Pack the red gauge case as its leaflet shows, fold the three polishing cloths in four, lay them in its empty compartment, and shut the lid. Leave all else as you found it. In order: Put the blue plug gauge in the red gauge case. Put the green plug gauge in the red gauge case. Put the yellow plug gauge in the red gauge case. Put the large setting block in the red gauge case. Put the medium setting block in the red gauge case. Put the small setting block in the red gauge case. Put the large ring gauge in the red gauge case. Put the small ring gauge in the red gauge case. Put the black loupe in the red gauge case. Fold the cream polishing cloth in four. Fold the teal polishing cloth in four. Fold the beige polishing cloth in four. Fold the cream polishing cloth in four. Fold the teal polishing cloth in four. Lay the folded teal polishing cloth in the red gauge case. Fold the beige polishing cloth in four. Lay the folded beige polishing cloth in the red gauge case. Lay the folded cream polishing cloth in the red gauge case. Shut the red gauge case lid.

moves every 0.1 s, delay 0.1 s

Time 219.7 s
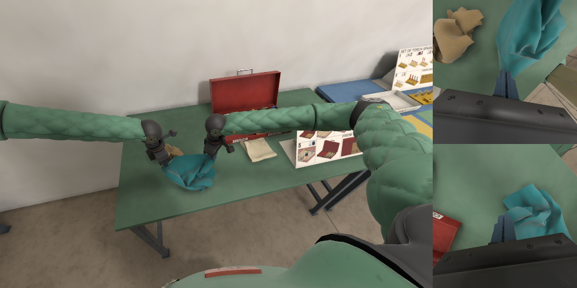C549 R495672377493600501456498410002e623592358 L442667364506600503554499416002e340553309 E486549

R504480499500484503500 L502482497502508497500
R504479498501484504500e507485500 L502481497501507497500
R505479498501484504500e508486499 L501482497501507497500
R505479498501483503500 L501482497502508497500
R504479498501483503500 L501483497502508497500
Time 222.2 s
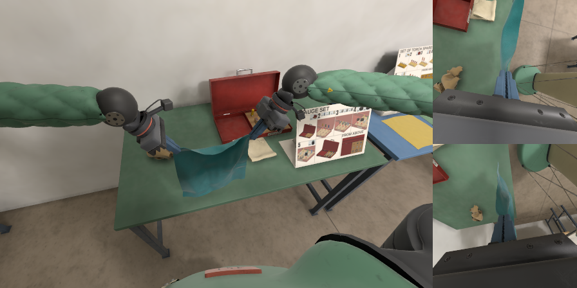C549 R528613355452587488525500403002e672561316 L468612340548587512525500403002e326537292 E486549

hold
hold
L500499498
hold
hold
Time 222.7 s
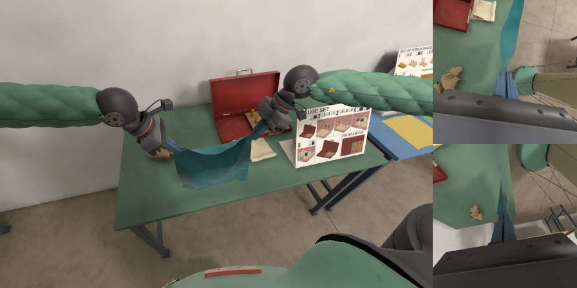C549 R529613355452587488525500403002e673561316 L468612340548587513525500403002e326537292 E486549

hold
hold
hold
hold
hold
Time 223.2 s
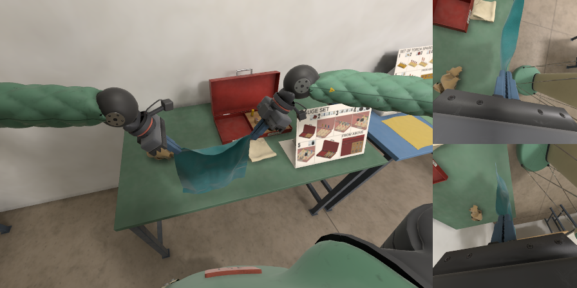C549 R529613355452587488525500403002e672561316 L468612340548587513525500403002e326537292 E486549

hold
R501500495 L500500495
R502502491 L501502490
R505504485 L502505484
R507506479501500499500 L504508478500500501500
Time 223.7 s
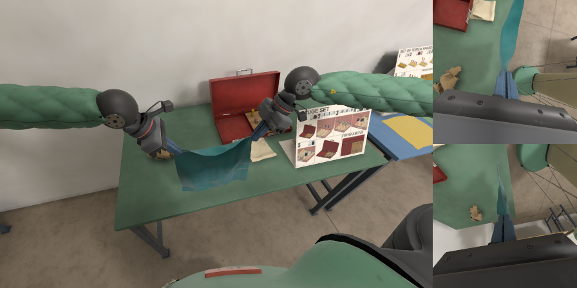C549 R529614353452587488525500403002e674561313 L469613337548587513525500403002e326538291 E486549

R509508474 L505511473e503505505
R510511472 L506513470500500501500
R510514474500499498500 L505515472499500502500
R508517478 L504518476
R505522485500500498500 L503523483499501501500
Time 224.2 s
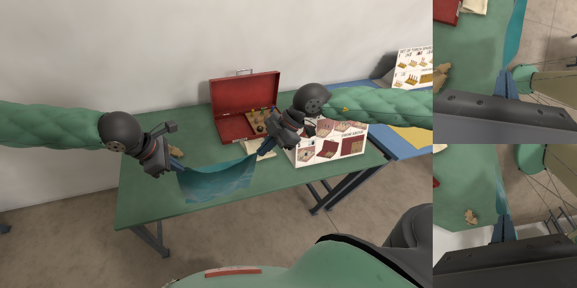C549 R535621340454588488525501403002e678560305 L472620324546588512525500403002e327543295 E486549

R502526490 L501527490500501501500
R501530493501500498500 L500531494500500502500e506519510
R500531495 L499532496
R500533496501500498500 L500534496500500502500
R500533497 L500533497500500502500
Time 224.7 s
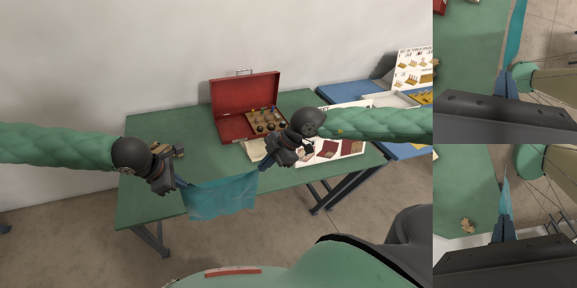C549 R536637336456589489525500403002e678564305 L473637320544589511525500403002e329555298 E486549

R499530501501500498500e492511514 L499530500
R498528505e491510516 L498528504500500501500
R495522511 L496524511
R494517517500500499500 L494518518500500501500e504501506
R493513524 L492513524e506495507
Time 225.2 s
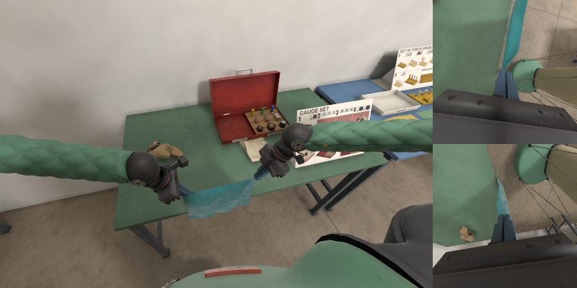C549 R535652340458590490525500403002e674569312 L472652324542590511525500403002e331563300 E486549

R492510529 L492509529
R491507530 L492508530
R491507531 L491507530
R491507530 L490507530
R491507529 L491507530
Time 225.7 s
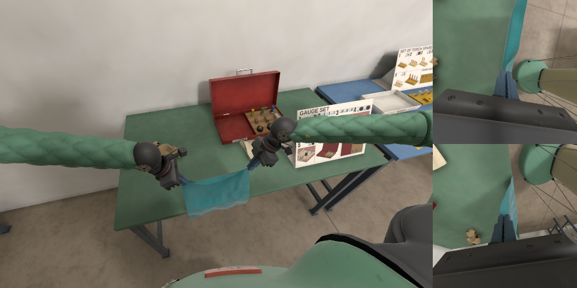C549 R531658356459590489525500403002e667574321 L468658339541590511525500403002e333561302 E486549

R492507530 L491507530e509497510
R491508531 L492507530e509496511
R491508531 L492508530
R491508530 L491509529
R491508530e481508521 L491509530
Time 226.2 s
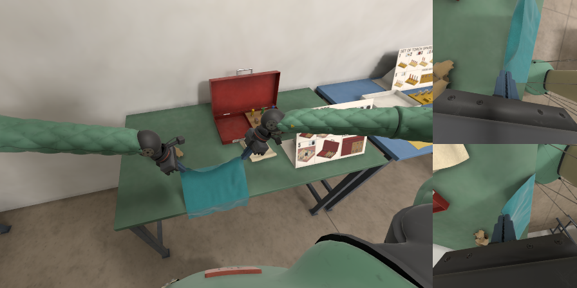C549 R526663373459590489525500403002e660579330 L463663356541591511525500403002e336560305 E486549

R492509530e480507521 L491509530
R492509530 L492509529
R492509530 L492509530
R491509530 L491509530e512507512
R491508529 L491509529500500500500
